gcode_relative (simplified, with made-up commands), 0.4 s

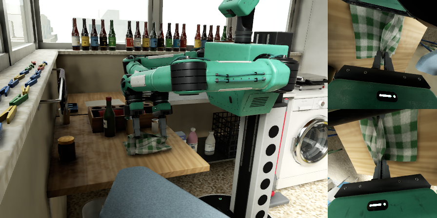R 431 21 55, 3 38 -92, -5 -92 -38, 2. L 541 5 62, 2 37 -93, 5 93 37, 10. Camera 828 925 450, -38 -88 -28, -92 39 3

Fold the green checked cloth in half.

T1 G91 G1 X-1.0 Y-20.2 Z-16.2 A5.2 B0.0 C0.1 S3.1
T2 G91 G1 X-1.3 Y-21.7 Z-19.0 A3.6 B0.1 C0.1 S7.3
